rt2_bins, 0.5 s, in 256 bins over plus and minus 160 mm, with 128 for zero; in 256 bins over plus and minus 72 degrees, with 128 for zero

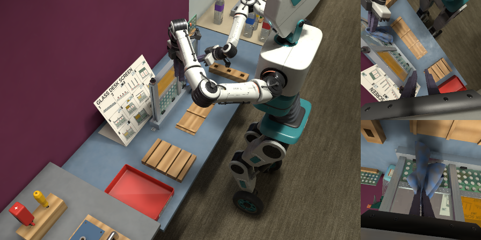R 538 -41 930, 81 -1 -58, 1 100 0, 5. L 438 289 1121, 0 0 -100, -87 50 0, 26. Base. Camera -98 1227 2108, 32 -56 -77, -87 -49 -1

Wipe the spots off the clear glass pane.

0 101 179 131 128 128 128 255 128 128 128 128 128 128 203 128 128 128
